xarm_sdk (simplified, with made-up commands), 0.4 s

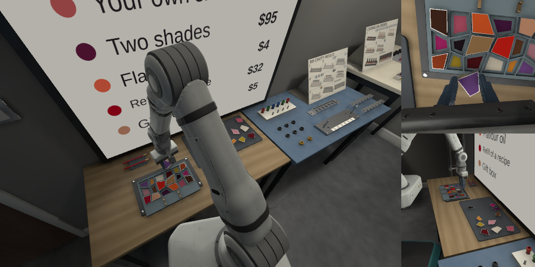R 465 216 62, 0 -1 -100, -48 88 -1, 38. Base. Camera 1 137 774, 66 -11 -74, -17 -99 0
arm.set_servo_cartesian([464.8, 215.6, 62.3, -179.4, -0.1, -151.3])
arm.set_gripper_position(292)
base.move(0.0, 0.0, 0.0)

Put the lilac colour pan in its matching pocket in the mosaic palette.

arm.set_servo_cartesian([416.7, 311.8, 58.4, -180.2, 0.1, -112.5])
arm.set_gripper_position(3)
